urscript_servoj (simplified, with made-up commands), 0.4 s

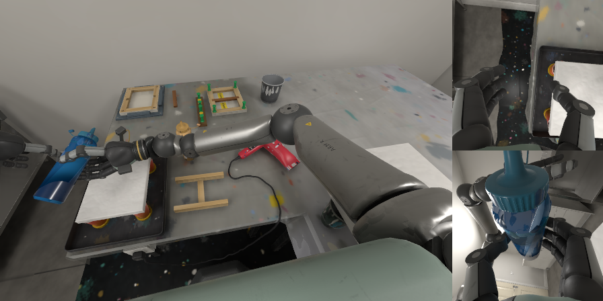R joints 77 5 -109 81 22 23 -113, 464 324 265, -17 98 7, 23 11 -97, 49, tips 0 -35 145, 23 31 146, 0 32 147, -23 32 147. L joints 109 78 -103 99 -72 -4 -160, 571 495 206, 41 0 -91, -1 -100 0, 76, tips 0 48 145, 23 -46 147, 0 -46 146, -23 -46 147. Torso joints 665. Base. Camera 130 -12 646, 62 -13 -78, -19 -98 0
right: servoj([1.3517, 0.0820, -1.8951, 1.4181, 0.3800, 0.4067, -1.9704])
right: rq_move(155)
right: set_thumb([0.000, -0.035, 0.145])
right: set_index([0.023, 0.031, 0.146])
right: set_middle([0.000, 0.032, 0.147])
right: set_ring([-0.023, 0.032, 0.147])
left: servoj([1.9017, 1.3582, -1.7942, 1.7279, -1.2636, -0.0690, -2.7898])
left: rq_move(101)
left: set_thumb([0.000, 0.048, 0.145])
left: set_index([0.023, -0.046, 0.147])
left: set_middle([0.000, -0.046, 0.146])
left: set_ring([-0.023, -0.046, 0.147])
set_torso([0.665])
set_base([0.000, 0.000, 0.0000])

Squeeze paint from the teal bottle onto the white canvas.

right: servoj([1.2203, 0.0025, -1.7743, 1.3422, 0.2959, 0.4961, -1.6656])
right: rq_move(185)
right: set_thumb([0.000, -0.027, 0.143])
right: set_index([0.023, 0.027, 0.146])
right: set_middle([0.000, 0.028, 0.146])
right: set_ring([-0.023, 0.027, 0.146])
left: servoj([1.9021, 1.3574, -1.7940, 1.7296, -1.2646, -0.0693, -2.7878])
left: rq_move(100)
left: set_thumb([0.000, 0.047, 0.145])
left: set_ring([-0.023, -0.045, 0.147])
set_base([0.000, 0.000, 0.0001])
